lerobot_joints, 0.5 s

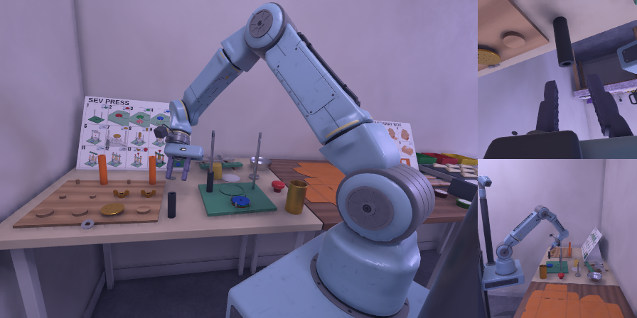R joints 1 43 18 97 -2 77 22, 505 181 111, -45 39 -80, -65 -76 0, 31. Torso joints 450. Base. Camera -34 405 351, 72 -62 -30, -62 -77 10
{"j1.pos": 0.8, "j2.pos": 42.6, "j3.pos": 18.1, "j4.pos": 96.8, "j5.pos": -2.4, "j6.pos": 76.8, "j7.pos": 22.2, "grip.pos": 44, "t1.pos": 450.5, "forward.pos": 0.0, "left.pos": 0.0, "turn_left.pos": 0.0}

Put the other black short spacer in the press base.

{"j1.pos": -1.4, "j2.pos": 43.6, "j3.pos": 18.0, "j4.pos": 101.0, "j5.pos": 1.1, "j6.pos": 69.9, "j7.pos": 24.3, "grip.pos": 40, "t1.pos": 450.5, "forward.pos": 0.0, "left.pos": 0.0, "turn_left.pos": 0.0}
